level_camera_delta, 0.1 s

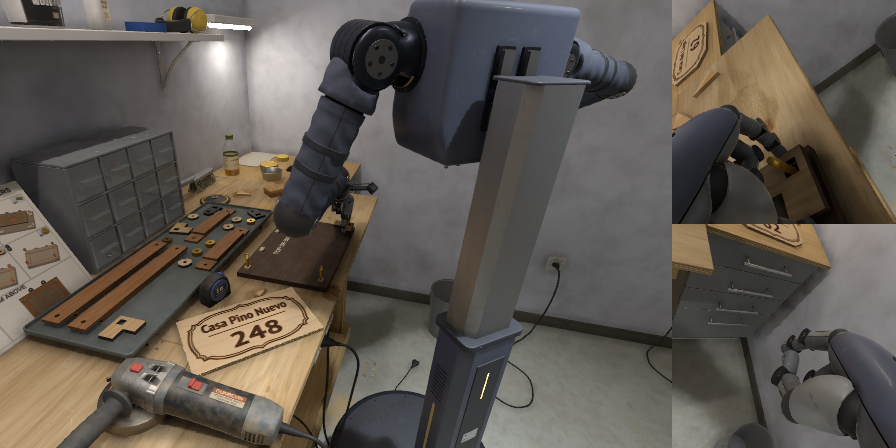R 486 422 1334, 0 100 0, -59 0 81, 0, tips 33 78 94, 29 109 122, 5 40 64, -10 38 59, -22 37 54. L 53 546 1095, 0 100 0, -22 0 -98, 40, tips 16 -9 124, 15 -82 125, 6 -45 62, -10 -42 56, -22 -42 51. Base. Camera 586, 2 45 90, 100 -4 0

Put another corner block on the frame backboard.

R500500500t500500501i500500500r500500500l500500500 L500505499499500500485t501488499i500511499m500501501r500501501l500500500 B500500500
